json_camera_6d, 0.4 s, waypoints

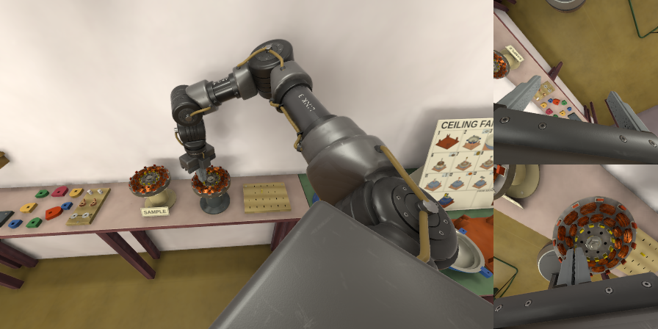R -162 47 693, -1 74 68, 66 -51 56, 2. L -554 66 212, 0 73 68, -69 49 -53, 110. Base. Head -46 43. Camera 691, 0 -73 -68
{"right": {"position": [-0.162, 0.047, 0.693], "rotation": [-0.753, -0.449, 0.481, 0.658, -0.507, 0.557], "gripper": 0.002}, "left": {"position": [-0.554, 0.066, 0.212], "rotation": [0.720, 0.474, -0.507, -0.694, 0.492, -0.526], "gripper": 0.110}, "base": [0.000, 0.000, 0.000], "head": [-0.804, 0.752]}

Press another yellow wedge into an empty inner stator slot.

{"right": {"position": [-0.162, 0.054, 0.701], "rotation": [-0.753, -0.452, 0.477, 0.656, -0.469, 0.591], "gripper": 0.003}, "left": {"position": [-0.554, 0.066, 0.212], "rotation": [0.720, 0.473, -0.507, -0.694, 0.491, -0.526], "gripper": 0.110}, "base": [0.000, 0.000, 0.000], "head": [-0.804, 0.752]}
